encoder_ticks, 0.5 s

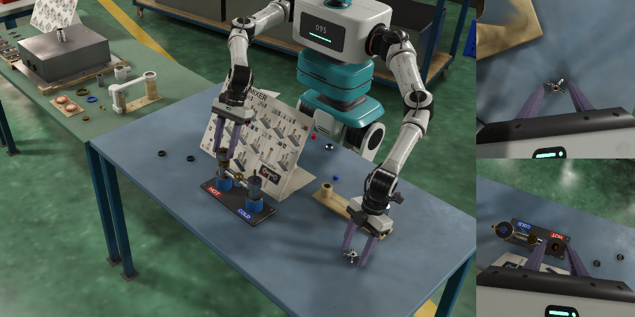R joints 92 -6 -96 43 -99 71 -138, 657 45 157, 36 6 -93, 18 -98 0, 48. L joints 76 52 -94 39 -77 61 -26, 588 546 19, 24 -5 -97, 18 98 0, 62. Torso joints 381. Base. Camera 1538 1085 1168, -54 -59 -61, -74 67 0
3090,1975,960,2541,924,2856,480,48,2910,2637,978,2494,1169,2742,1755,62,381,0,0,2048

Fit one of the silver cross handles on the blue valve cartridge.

3055,1970,943,2531,910,2824,484,37,2910,2637,977,2495,1169,2741,1756,26,381,0,0,2048
